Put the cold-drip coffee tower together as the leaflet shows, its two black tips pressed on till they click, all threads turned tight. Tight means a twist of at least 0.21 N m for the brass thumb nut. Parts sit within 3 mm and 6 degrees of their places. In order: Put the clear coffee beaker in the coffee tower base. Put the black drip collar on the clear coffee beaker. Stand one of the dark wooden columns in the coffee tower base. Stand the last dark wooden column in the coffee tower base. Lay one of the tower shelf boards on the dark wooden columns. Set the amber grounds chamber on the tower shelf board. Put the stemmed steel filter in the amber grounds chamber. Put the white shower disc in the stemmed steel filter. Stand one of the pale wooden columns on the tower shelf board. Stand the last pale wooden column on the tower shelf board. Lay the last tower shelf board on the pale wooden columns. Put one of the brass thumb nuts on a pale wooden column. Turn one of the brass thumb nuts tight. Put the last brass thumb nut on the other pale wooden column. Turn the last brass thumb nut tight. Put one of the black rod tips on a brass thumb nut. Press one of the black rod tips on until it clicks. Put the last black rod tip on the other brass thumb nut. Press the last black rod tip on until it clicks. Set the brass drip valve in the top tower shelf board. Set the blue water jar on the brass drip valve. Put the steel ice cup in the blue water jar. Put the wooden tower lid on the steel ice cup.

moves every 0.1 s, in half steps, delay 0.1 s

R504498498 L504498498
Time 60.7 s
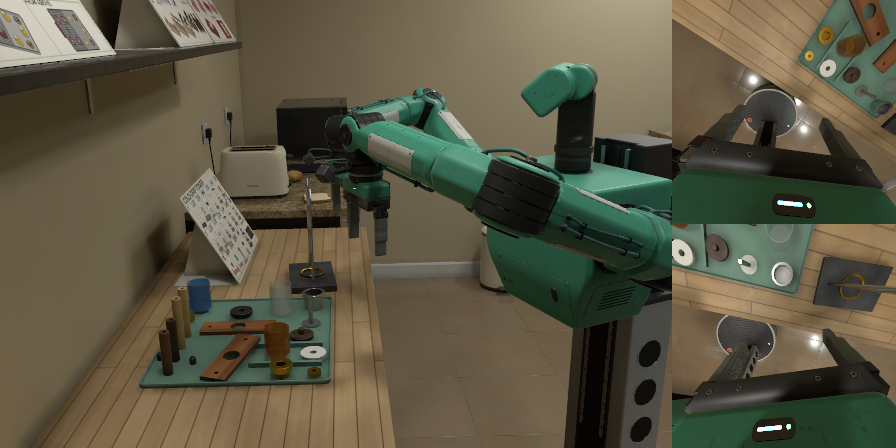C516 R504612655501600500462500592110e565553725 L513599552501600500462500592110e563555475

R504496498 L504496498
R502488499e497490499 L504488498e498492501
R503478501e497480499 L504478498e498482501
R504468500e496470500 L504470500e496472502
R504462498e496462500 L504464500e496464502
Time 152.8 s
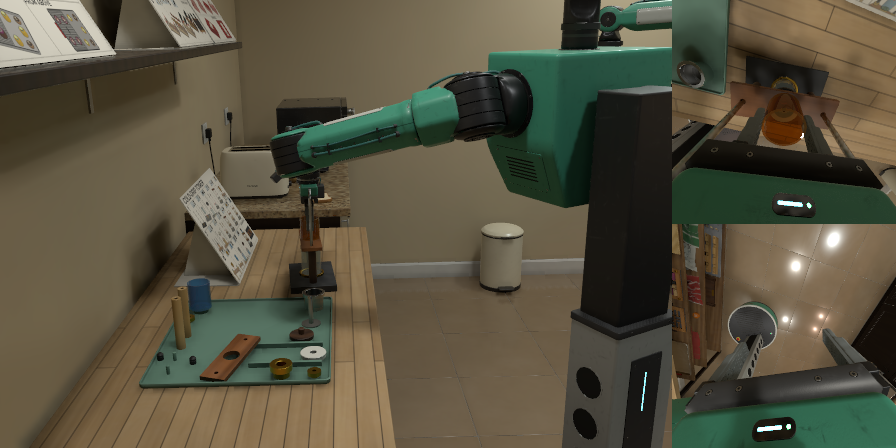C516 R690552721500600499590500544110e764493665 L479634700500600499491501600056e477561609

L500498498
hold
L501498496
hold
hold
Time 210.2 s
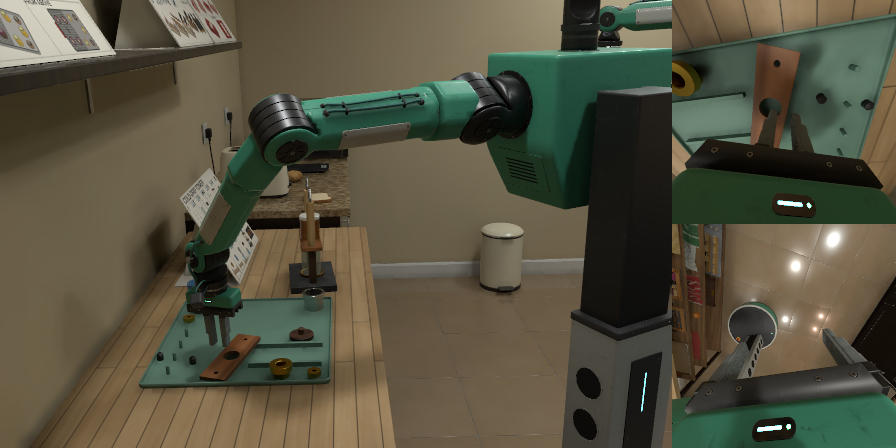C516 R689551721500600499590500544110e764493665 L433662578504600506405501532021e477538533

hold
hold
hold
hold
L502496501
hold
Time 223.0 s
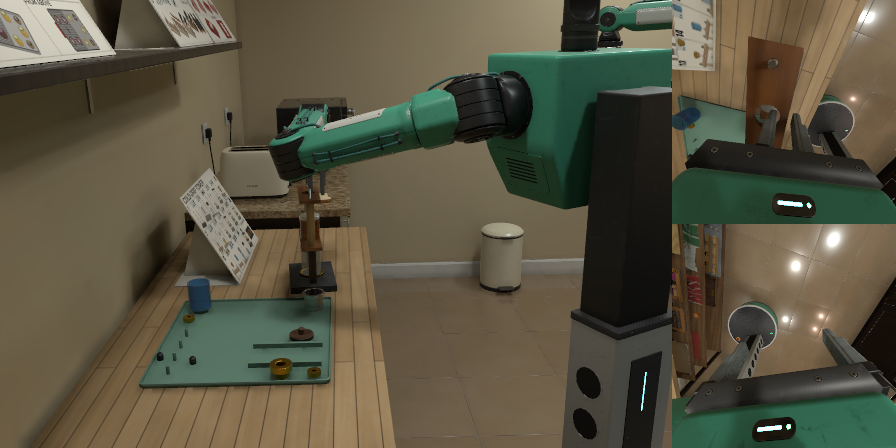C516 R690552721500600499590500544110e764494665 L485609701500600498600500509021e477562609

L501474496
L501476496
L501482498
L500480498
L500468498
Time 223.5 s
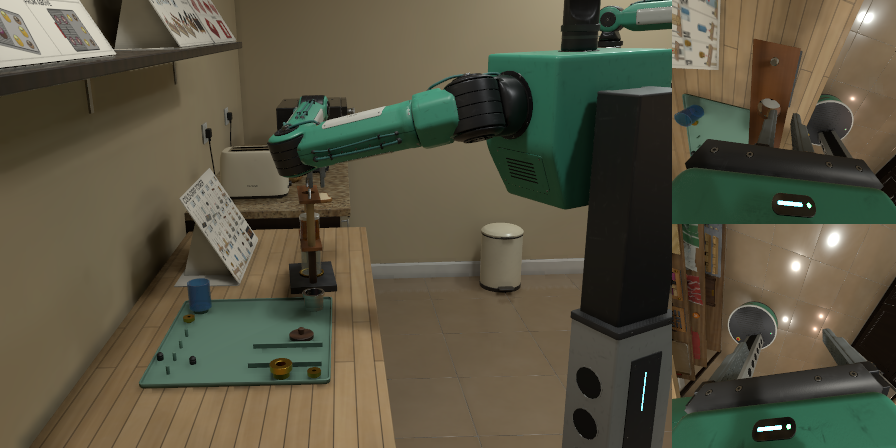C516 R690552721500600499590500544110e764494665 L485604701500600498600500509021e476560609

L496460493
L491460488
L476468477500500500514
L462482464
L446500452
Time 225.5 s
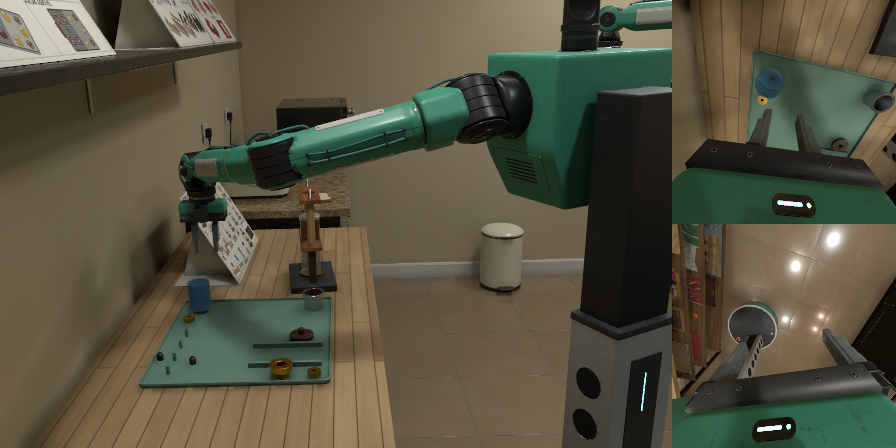C516 R690551721500600499590500544110e764494665 L414631641501600499600499501035e470558569

L449584455500502502500
L465588468500502502500
L479586481
L492580492
L502562500
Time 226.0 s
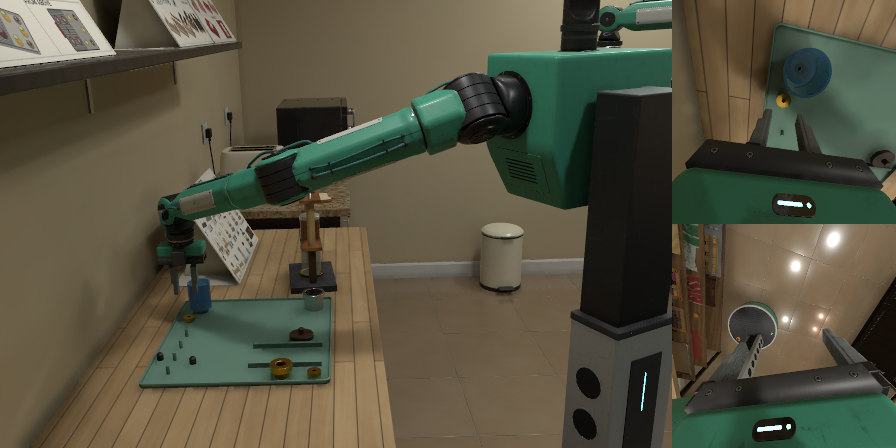C516 R690551721500600499590500544110e764494665 L403655631501600500600499500035e473568577

L504542501
L502522500500502500500
L504508499
hold
hold
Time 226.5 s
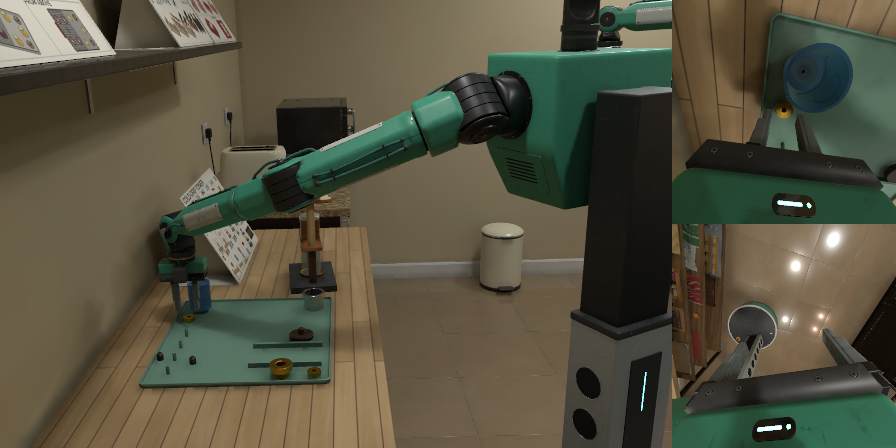C516 R690551721500600499590500544110e764494665 L403664631501600500600499499035e475574584

hold
hold
hold
L504496501
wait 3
L501508498
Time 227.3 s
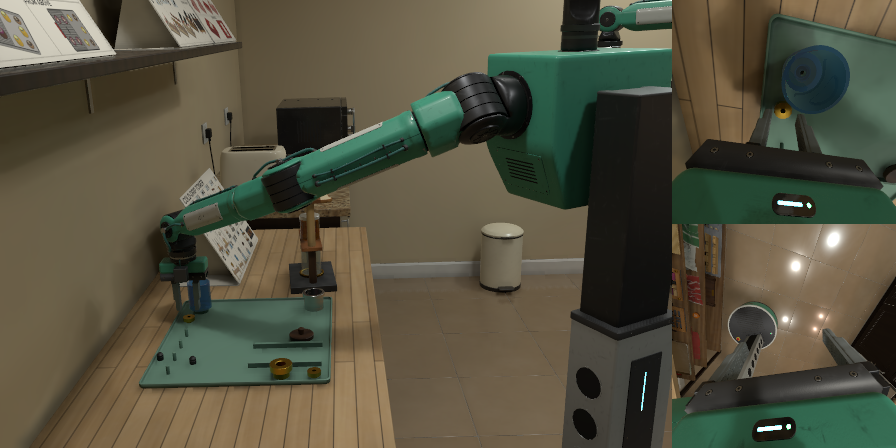C516 R690551721500600499590500544110e764494665 L404664631501600500600499499035e475574584

L501518498
L502524500500500502500
L502524500
L502520500
L504514499
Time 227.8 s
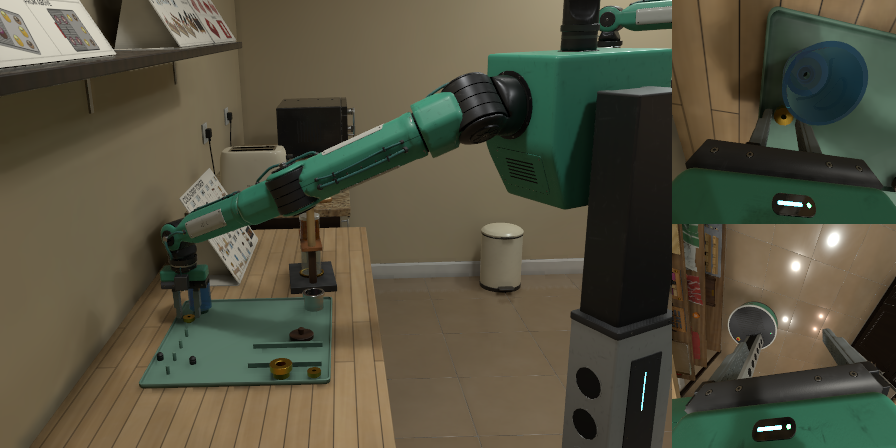C516 R690551721500600499590500544110e764494665 L404670631500600500600500499035e477576588

L503506497
L501500498500500500485
hold
hold
hold
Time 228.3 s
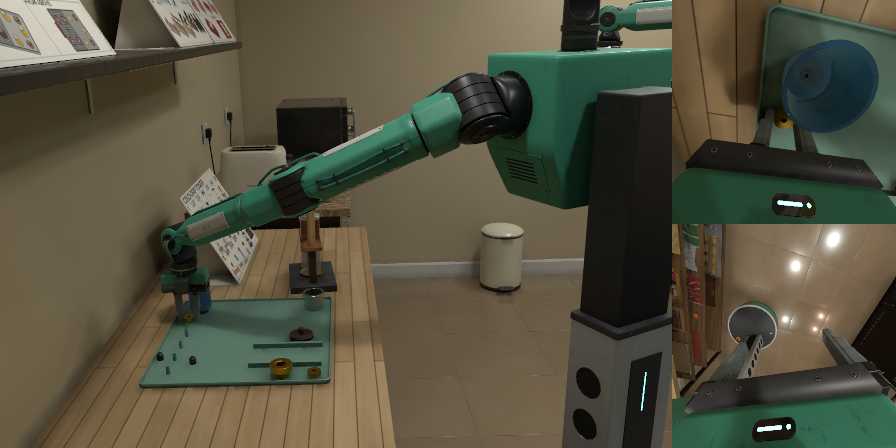C516 R690551721500600499590500544110e764494665 L403671631500600500600500499029e478578591

hold
L503492497
L503488497
L501482498
L502474500500498500500
L504458499500494500500e484474471
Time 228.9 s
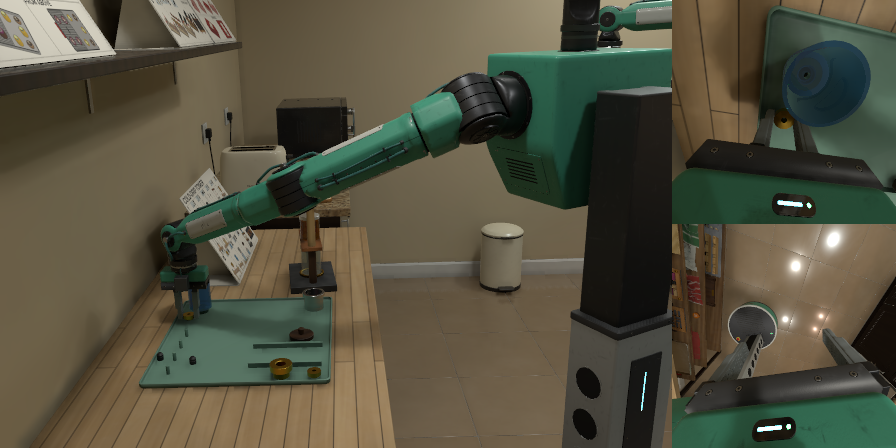C516 R690551721500600499590500544110e764494665 L403669631500600500600500499029e477577589

L504442499500486500500e481464459
L504420501502476500500e480458454
L509404504502466500500
L518396514500456500500
L527398526500450500500
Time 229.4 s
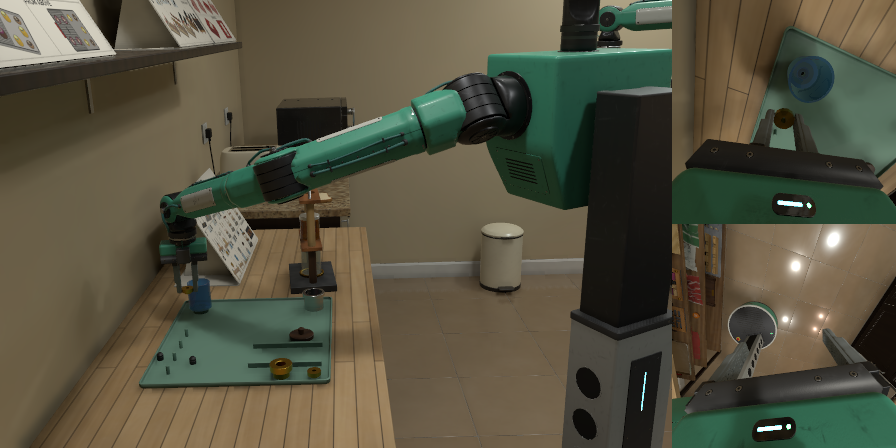C516 R690551721500600499590500544110e764494665 L405649632500600500598500521029e472567576

L539404540501444498500
L550414551501440498500
L564426564500432500500
L573434574500424500500e497488519
L581444582502420500500e497490530
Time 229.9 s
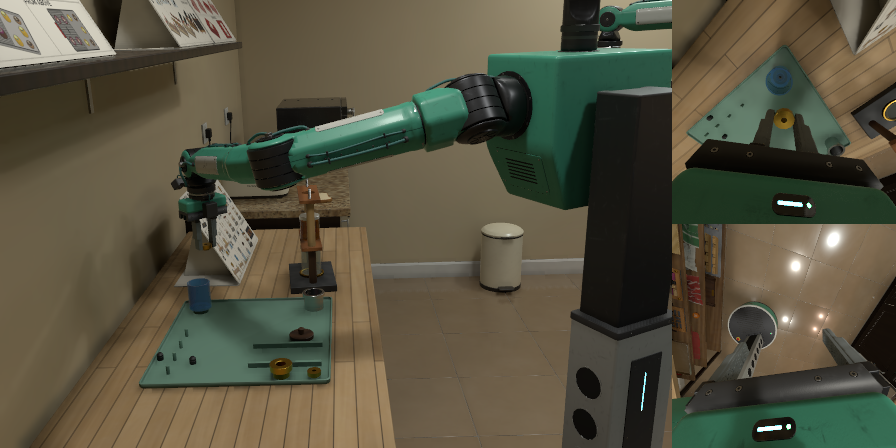C516 R690551721500600499590500544110e764494665 L417626647499600500570501571029e470558570

L582450584502416500500
L584454586501414498500
L585454588501414498500
L584454586500414500500
L585452588500414500500
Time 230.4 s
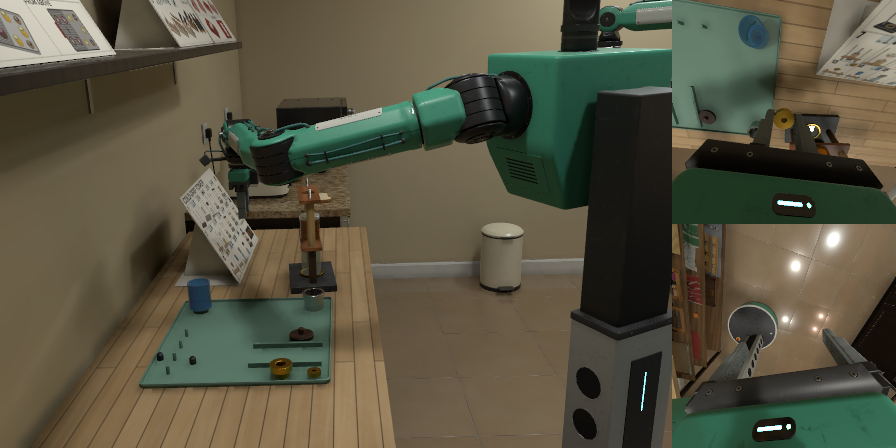C516 R690551721500600499590500544110e764494665 L439613671499600500498500600029e470558581

L584454586500418500500
L584454584500422500500e517500582
L584454584500426500500e522498585
L582454584502430500500e527500590
L581456582502438500500e532498591
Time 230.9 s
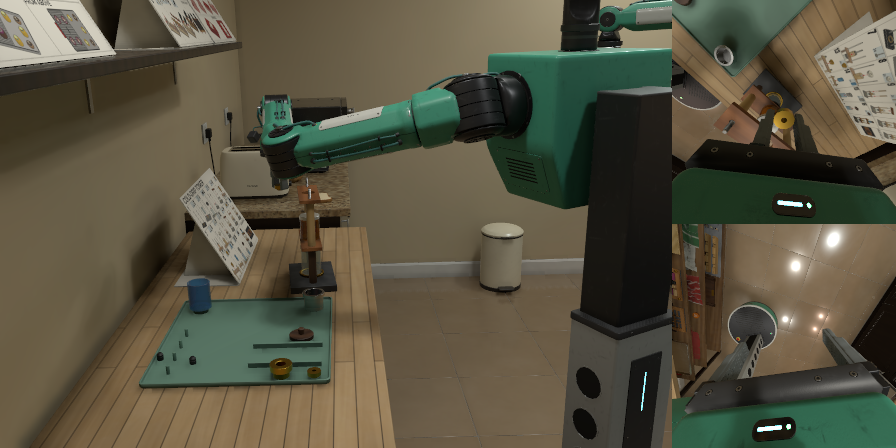C516 R690552721500600499590500544110e764494665 L462601695499600499431501572029e474559602

L576460578500448500500e535490586
L563468567500460500500
L549478555502472500500
L529494540502482500500
L511506526500490500500
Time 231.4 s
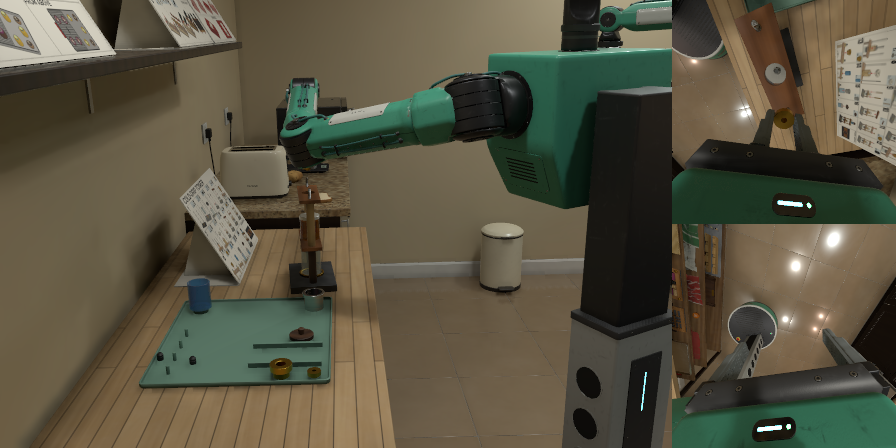C516 R690552722500600499590500544110e764494665 L479593715500600499408500540029e482558623

L495516514
L487520505
L489514497
hold
hold
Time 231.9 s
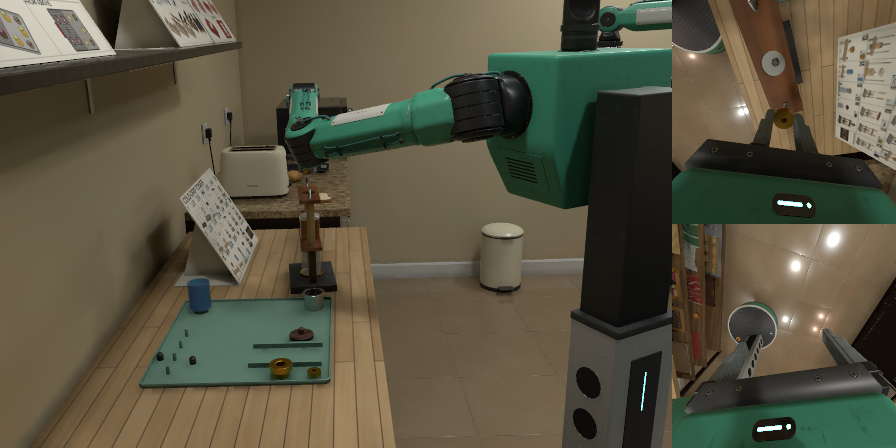C516 R690552721500600499590500544110e764494664 L478597718500600498407500537029e485559627

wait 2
L500498498
L500500498502498500500
L497504497
L497508497502500500500
L499508496
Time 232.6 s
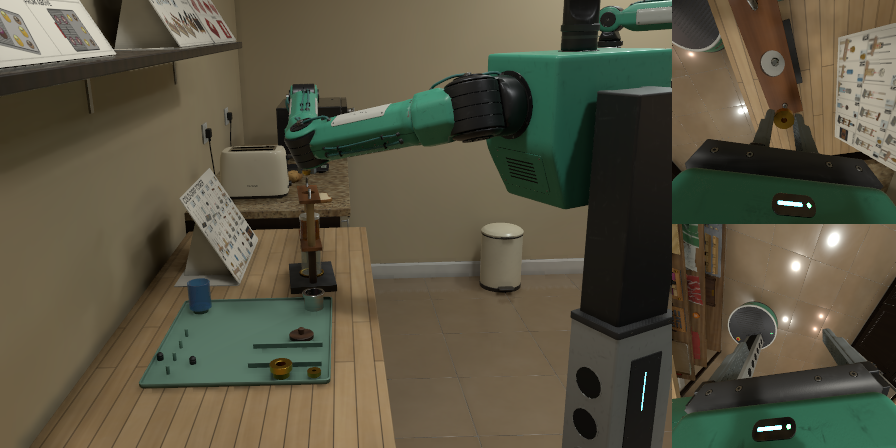C516 R690552721500600499590500544110e764494664 L477598718500600499407500536029e485559627

L501508496
L501508498
L500508498
L501498498
hold
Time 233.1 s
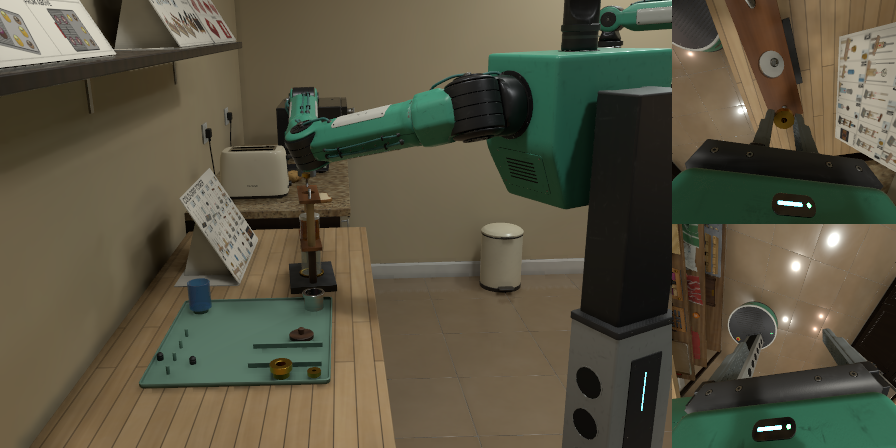C516 R690552721500600499590500544110e764494665 L477600718500600500407500536029e485560626

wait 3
L501496498
hold
L501500498
L501504498
L501508498
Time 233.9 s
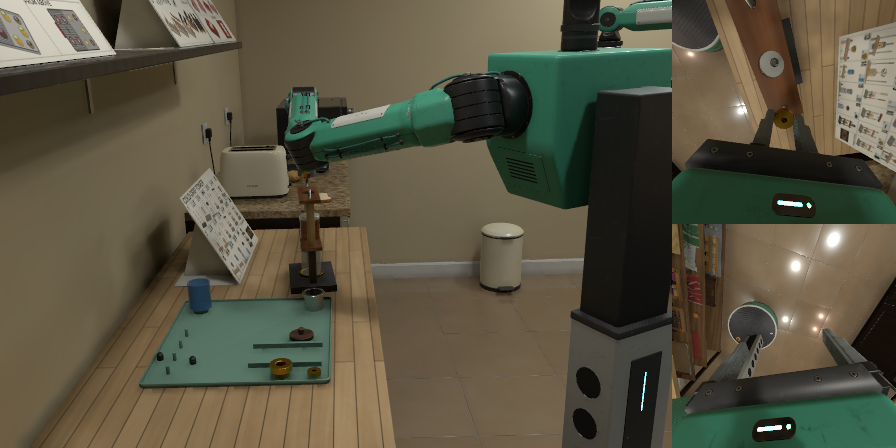C516 R690552721500600499590500544110e764494664 L477600718500600500407500536029e485560626

L501508498
L501506498
L501504498
L501504498
L501504498
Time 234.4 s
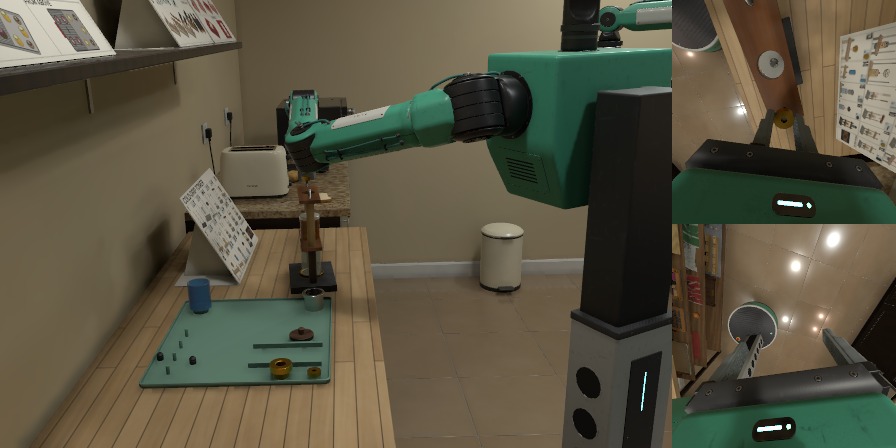C516 R690552721500600499590500544110e764494665 L477602718500600500407500537029e485561626

hold
L501502498
L501504498
hold
L501502498
